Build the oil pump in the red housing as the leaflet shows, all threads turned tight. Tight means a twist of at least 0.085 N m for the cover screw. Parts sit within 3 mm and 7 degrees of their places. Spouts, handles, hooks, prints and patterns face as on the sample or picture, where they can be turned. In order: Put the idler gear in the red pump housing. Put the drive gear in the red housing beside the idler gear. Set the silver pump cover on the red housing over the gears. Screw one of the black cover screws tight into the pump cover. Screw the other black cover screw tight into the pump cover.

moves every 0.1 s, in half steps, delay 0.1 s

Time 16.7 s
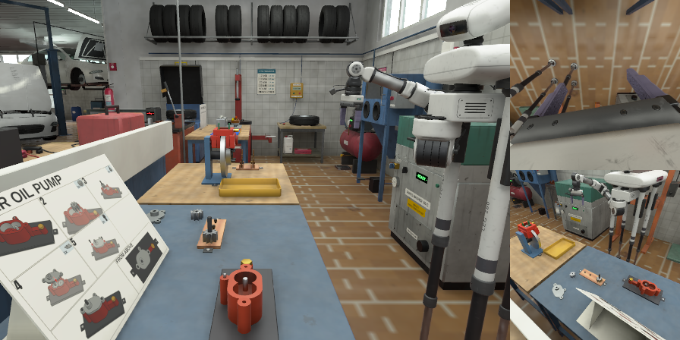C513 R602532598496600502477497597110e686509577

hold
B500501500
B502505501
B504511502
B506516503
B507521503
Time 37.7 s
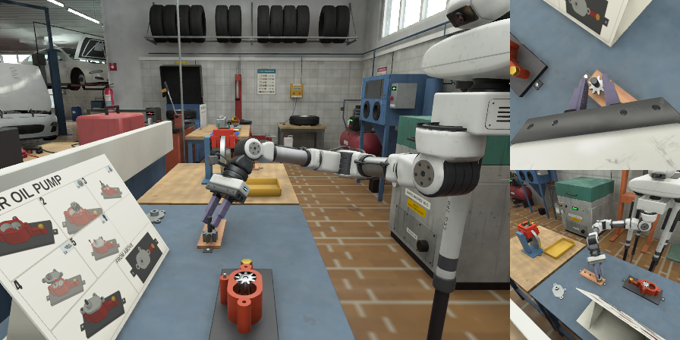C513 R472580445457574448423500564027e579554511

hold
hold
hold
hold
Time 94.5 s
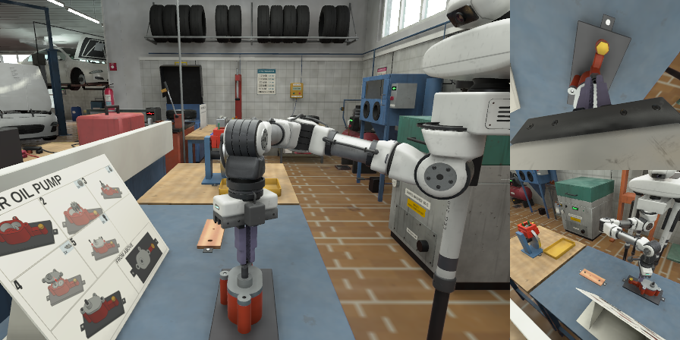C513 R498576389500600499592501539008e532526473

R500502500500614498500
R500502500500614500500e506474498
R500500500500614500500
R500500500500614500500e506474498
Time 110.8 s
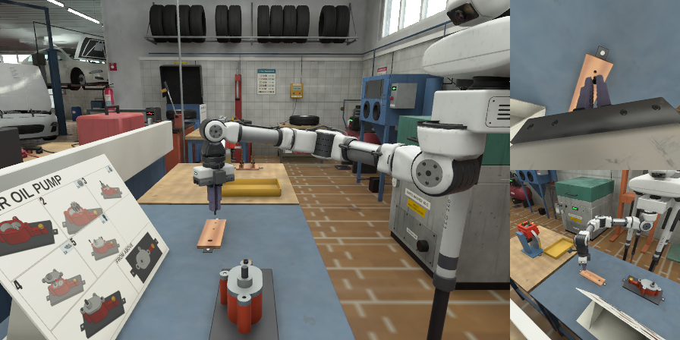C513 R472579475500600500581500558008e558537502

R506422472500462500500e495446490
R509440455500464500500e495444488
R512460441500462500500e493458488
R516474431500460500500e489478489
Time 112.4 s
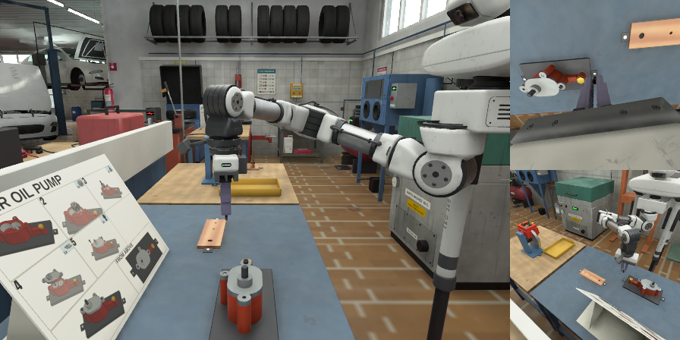C513 R487561411500600500481500598008e541518483

R522496398500460500500e458496440
R522496398500460500500e458498434
R522496400498462500500e462500436
R522498400498462500500e464500432
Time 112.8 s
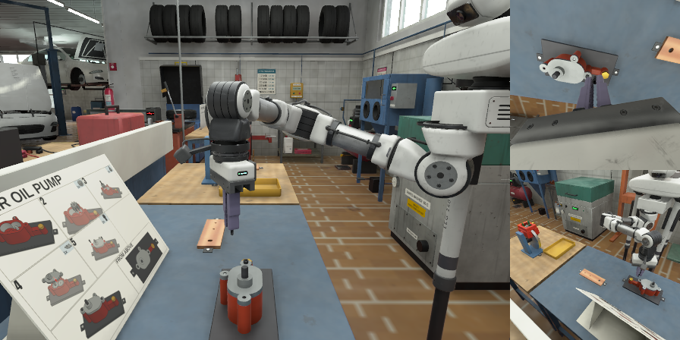C513 R491560390500600500454500589008e533517471

R520500407500460500500e468502434
R519502415500460500500e470504432
R516506427500464500500e477506443
R514516437498468500500e481510451
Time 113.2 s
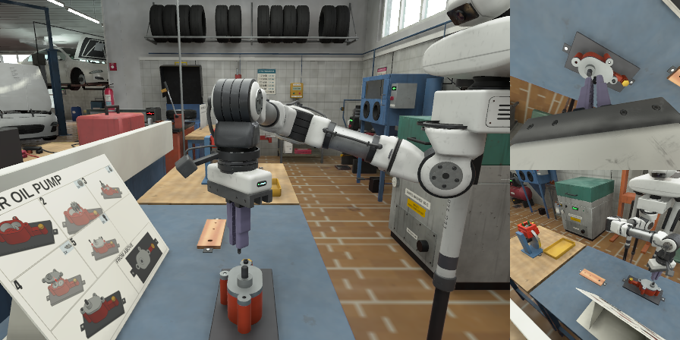C513 R496560371500600500432500573008e526517457

R511534451498476500500e484520463
R508552465500484500500e486526475
R503550482500492500500
R502534494500496500500
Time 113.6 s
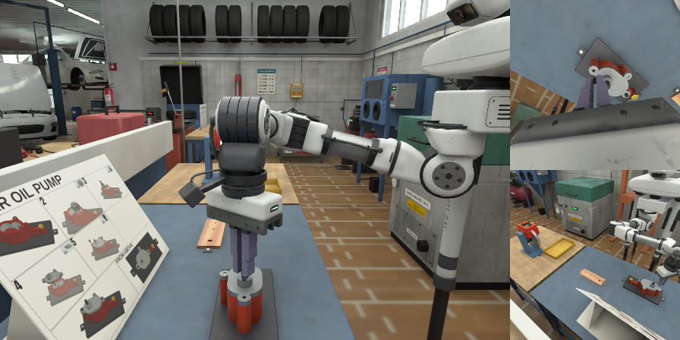C513 R498568362500600500421500561008e522521449

R500518500500498500500
R500510502
hold
R500502500
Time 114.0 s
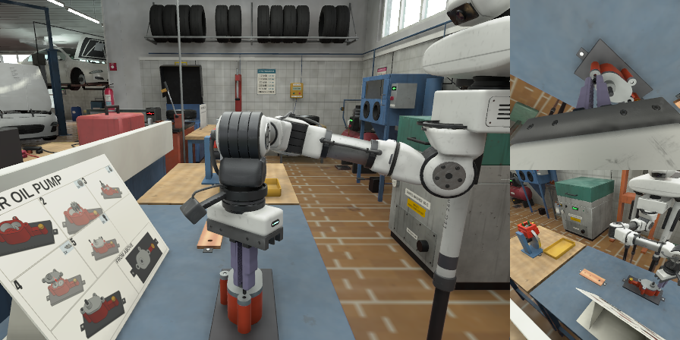C513 R498571362500600500420500560008e522523449

hold
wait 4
R500504500498500500500
R500510500
R498512500
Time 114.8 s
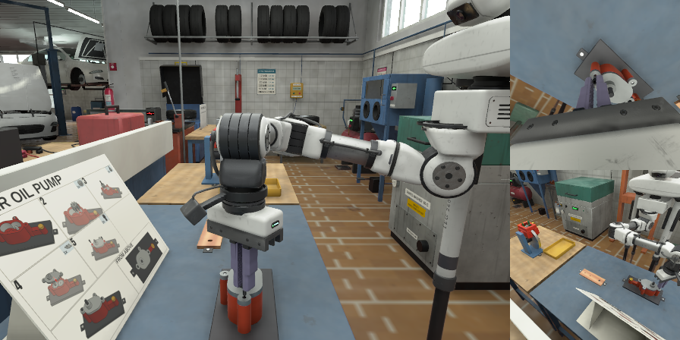C513 R498572362500600500420500560008e522524449

R500510500
R500508500
R500508500
R500510500
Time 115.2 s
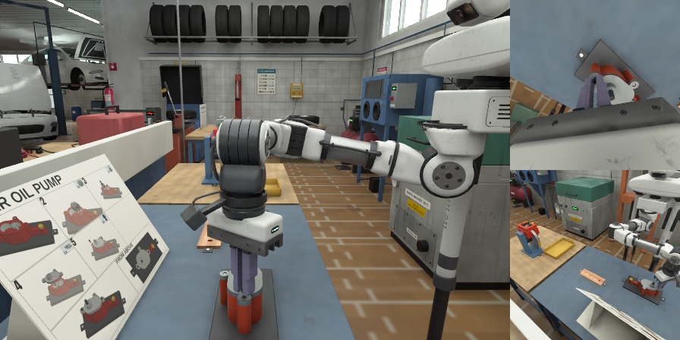C513 R498574362500600499420500560008e522525449

R500508500
hold
R500502500
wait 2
R500502500500546500500e502488500
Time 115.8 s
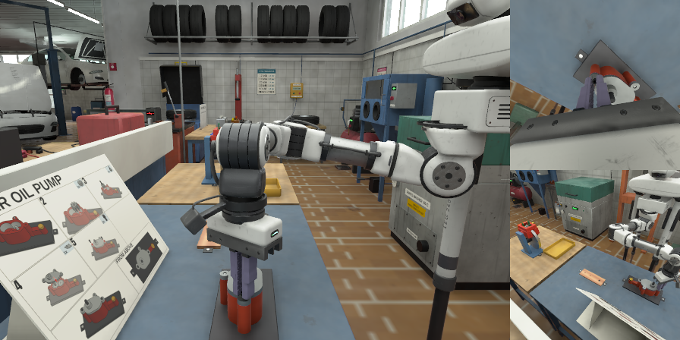C513 R498575362500600499420500560008e521526449

R500502500500592500500
R500502502500616500500e504480502
R500502500500616500500
R500502500500618500500e506476504
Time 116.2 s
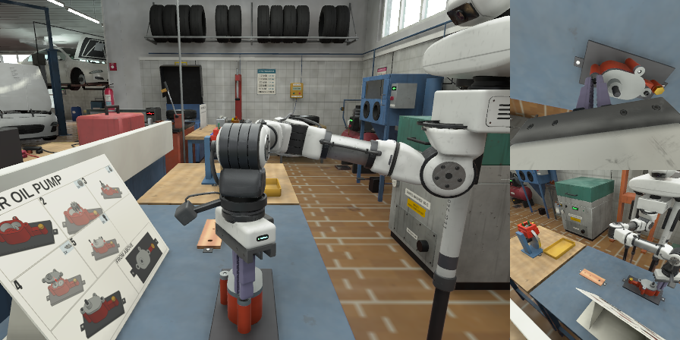C513 R498575362500600499460501592008e522524450

R500502500500618500500
R500502500500618500500e506478502
R500502500500618498500
R500502500500618498500e506476500
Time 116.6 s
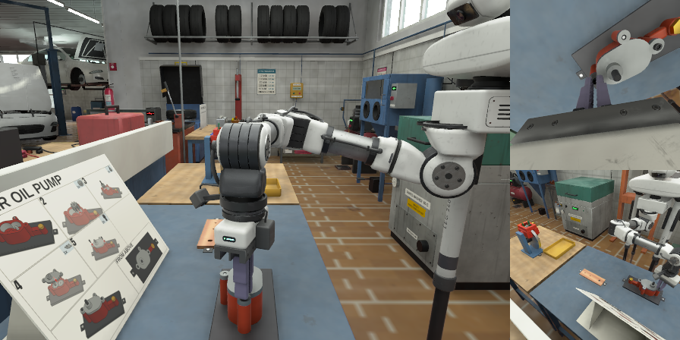C513 R498575362499600499540501591008e523519450

R500502500500618500500
R500502500500618500500e508472500
R500502500500618500500
R500502500500618500500
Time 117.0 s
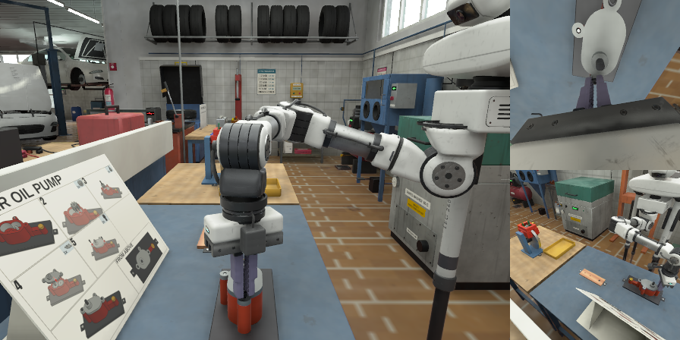C513 R498575362500600499595501532008e524514449

R500502500500618500500e500500500
R500502500498618498500
R500502500498616498500
R500502500500616500500e498504498
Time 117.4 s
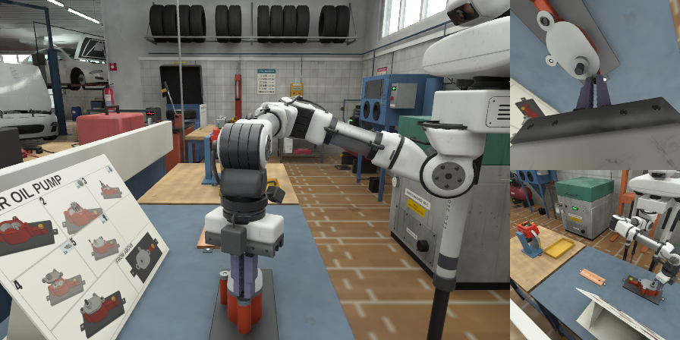C513 R498575362500600499587500451008e525513449

R500502500500618500500
R500502500500618498500e504488498
R500502500500618498500e500500498
R498502500500618500500
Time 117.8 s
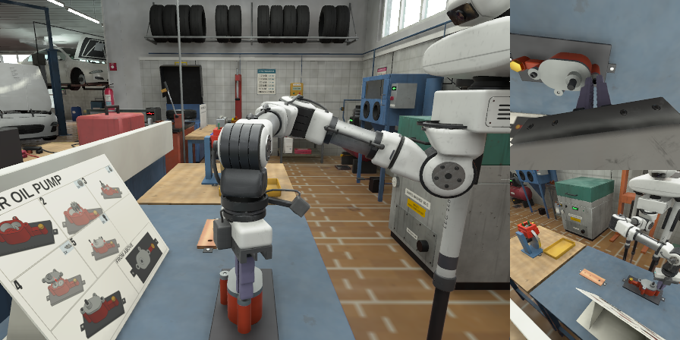C513 R498575362500600499523499403008e525511449

R498502500500618500500
R498502500500618500500e498504500
R498502500500618498500
R498502500500618498500
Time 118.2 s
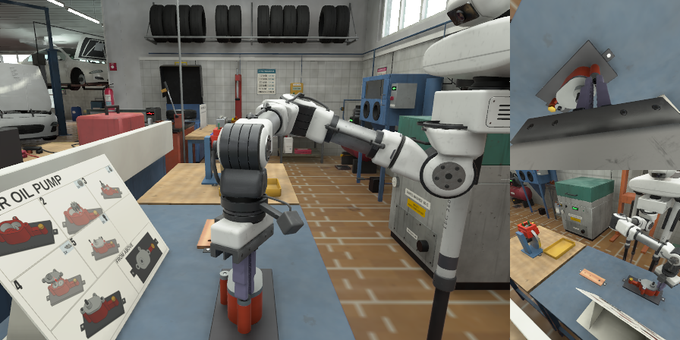C513 R498575362499600500444499417008e525512449

R498502500500610500508
R498502500500572500500
R500502502500530500500
hold
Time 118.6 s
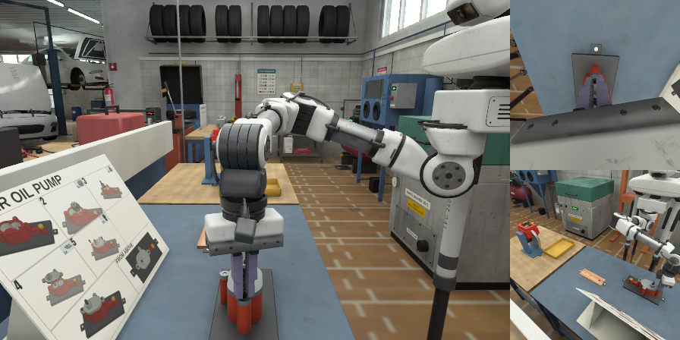C513 R498575362500600499403500474008e525510449

R500500500
hold
hold
hold
R500500500500456500500e500502502
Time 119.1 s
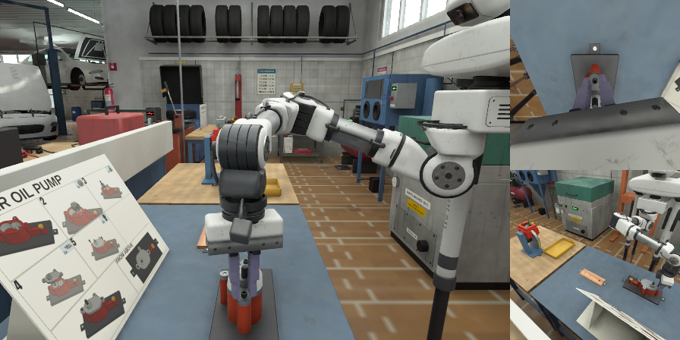C513 R498576362500600499403500477016e525510449

R500500500500410500500
R500500500500388500500
R500500500500386500500e492528504
R500500500500386502500
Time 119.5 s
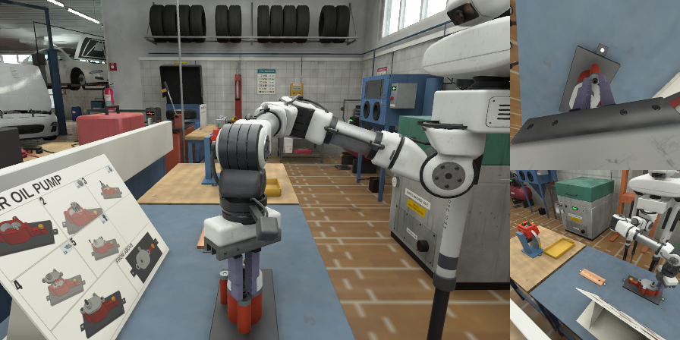C513 R498575362500600499426500433016e525513449

R500500500500386502500e494522502
R500500500500386500500
R500500500500386500500e496518500
R500502500500386500500
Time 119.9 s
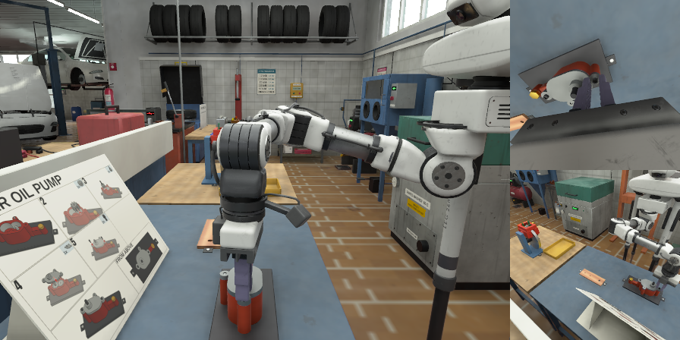C513 R498575362500600499497499400016e523518450

R500500500500386502500e496516500
R500500498500386500500
R500500500500386500500e496516498
R500500500500386500500
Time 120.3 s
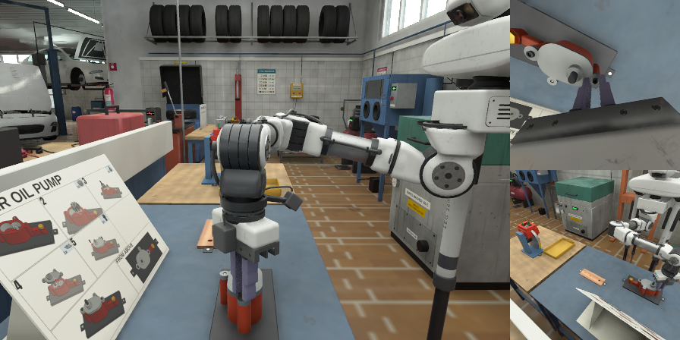C513 R498575362500600499570500428016e522522450

R500500500500386502500e498514500
R502500500500386502500
R500500500500386502500e498512500
R500500500500386500500
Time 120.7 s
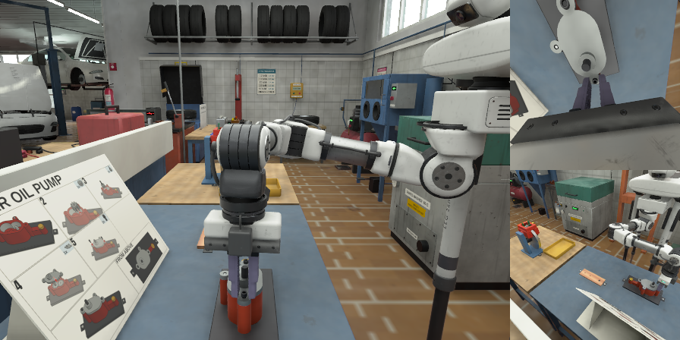C513 R498575362500600499600500500016e522526450

R500500500500386500500e498512498
R500502500500386500500
R500500500500386502500e498512498
R500500500500386502500
